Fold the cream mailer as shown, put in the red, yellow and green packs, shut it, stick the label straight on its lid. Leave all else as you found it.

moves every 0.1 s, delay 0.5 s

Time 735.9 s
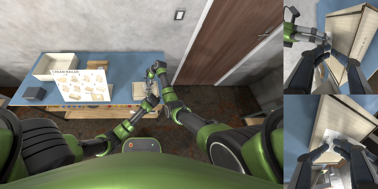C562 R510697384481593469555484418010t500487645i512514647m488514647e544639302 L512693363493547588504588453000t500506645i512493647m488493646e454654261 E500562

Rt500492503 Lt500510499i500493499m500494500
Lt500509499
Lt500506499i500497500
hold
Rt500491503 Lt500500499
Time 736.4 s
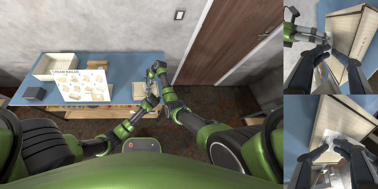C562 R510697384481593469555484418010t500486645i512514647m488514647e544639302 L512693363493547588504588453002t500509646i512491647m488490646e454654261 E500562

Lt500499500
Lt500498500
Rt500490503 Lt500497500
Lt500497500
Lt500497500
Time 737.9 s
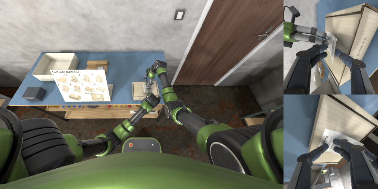C562 R510697384481593469555484418011t500486645i512514647m488514647e544639302 L512693363493547588504588454016t500517645i512484647m488484646e454654261 E500562

hold
L500499497
Lt500499499
L500499497
L500499497
Rt500488504
L499500498t500501500
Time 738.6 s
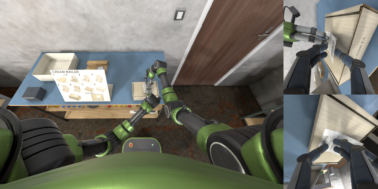C562 R510697384481593469555483418011t500486645i512514647m488514647e544639302 L512693363493547588504589454016t500517646i512484647m488484646e454654260 E500562

L499500499
L499500499
hold
L500500498
Rt500488503
L500500498
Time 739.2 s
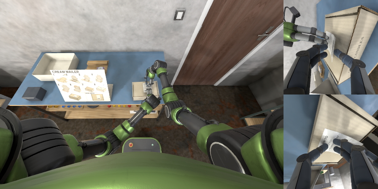C562 R510697384481593469555484418012t500485645i512514647m488514647e544639302 L512693362493547588504588454015t500516645i512484647m488484646e454654260 E500562

L499500497
L499500496
L500500495
L500500495
hold
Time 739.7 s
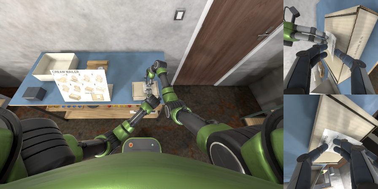C562 R510696384481593469555484418012t500485646i512514647m488514647e544639302 L512693362493547588504588453016t500517645i512484647m488484646e453654260 E500562

hold
hold
Rt500489503
hold
hold
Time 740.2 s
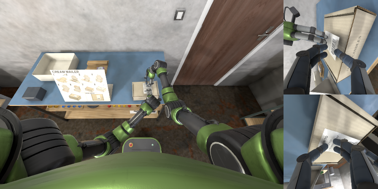C562 R511696384481593469554484418012t500485645i512514647m488514647e544639302 L512693360493547588504588454016t500517645i512484647m488484646e453654259 E500562

hold
hold
L500500500
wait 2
L500499494
R499504498 L500498487
R499500498 L497496476
R499495498 L493494466
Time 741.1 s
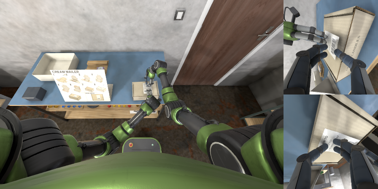C562 R510696384481593469554484418012t500485645i512514647m488514647e544639302 L512693360493547588504588453016t500517645i512484647m488484646e453654259 E500562

R499489495501499499500 L486491454
R499485491503499497500t500493502 L481488445
R500486483506497495500t500501500 L477487441
R501489476509496493500t500508498 L477488443500500500500
R501494470510495492500t500509497 L482490454
R501497469511495492500t500507498 L487493468
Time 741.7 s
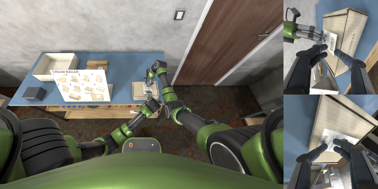C562 R510696384481593469554483418015t500482646i512514647m488514647e544639301 L511693353493547588504588453016t500517645i512484647m488484646e450655255 E500562

R501500472510495492500 L493497482
R501504477509496493500 L497499492
R501509484506497495500
R501514490
R500515494
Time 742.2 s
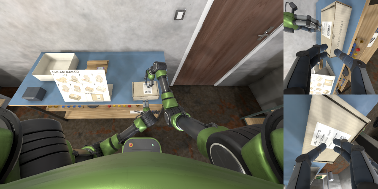C562 R511692377489597476557487419016t500481647i512514647m488514647e544644292 L504688332494547588504588453016t500517645i512484647m488484646e435655244 E500562

R500515497
R500510499
hold
hold
hold
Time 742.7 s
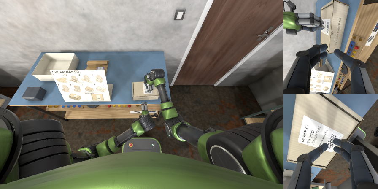C562 R511693370498599487560491420012t500485646i512514647m488514647e545649280 L502687328493547588504588453016t500517645i512484647m488484646e432654242 E500562

hold
R501495498t500489500i500508500m500508500 Lt500509500i500492500m500491500
R501488499t500478500i500516500m500517500 Lt500517500i500483500m500482500
R503476500t500469499i500523500m500523500 Lt500520500i500480500m500479500
R508466501t500482500
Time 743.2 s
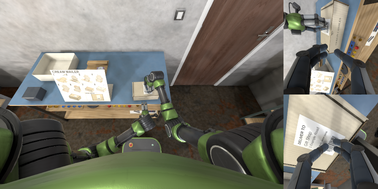C562 R511697369498599487560491421011t500486645i512514647m488514647e545650279 L502687328493547588504588453016t500517645i512484647m488484646e432654242 E500562

R519462503t500494500
R531463505i500504500
R541466507
R546468508
R540474507
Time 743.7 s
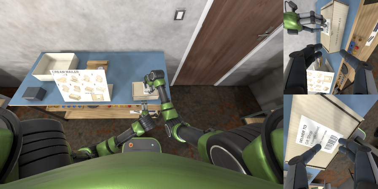C562 R512693369499599487560491421052t500462645i512531647m488532647e545650279 L502687328493547588504588453050t500534645i512467647m488467647e432654242 E500562

R530480505
R517489502
hold
hold
hold
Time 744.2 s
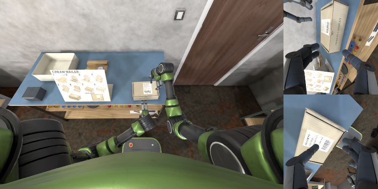C562 R525679372498599487560491420060t500460645i512538647m488538647e548649283 L502687328493547588504588453059t500539645i512463647m488462646e432654242 E500562

hold
hold
hold
hold
hold
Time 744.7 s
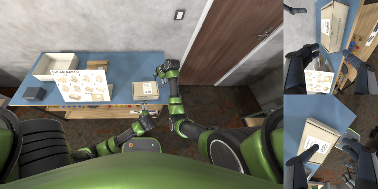C562 R531676373498599487560491421060t500460645i512538647m488538647e550648285 L502687327493547588504588453059t500539645i512463647m488462646e432654242 E500562

hold
hold
hold
hold
hold
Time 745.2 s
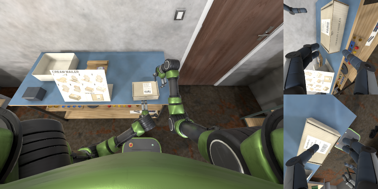C562 R531676373499599487560490421060t500460645i512538647m488538647e550648285 L502687327493547588504588453059t500539645i512463647m488462646e432654242 E500562

hold
hold
hold
hold
hold
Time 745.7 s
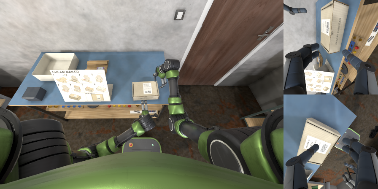C562 R531676373499599487560491421060t500460645i512538647m488538647e550648285 L502687327493547588504588453059t500539645i512463647m488462646e432654242 E500562

done
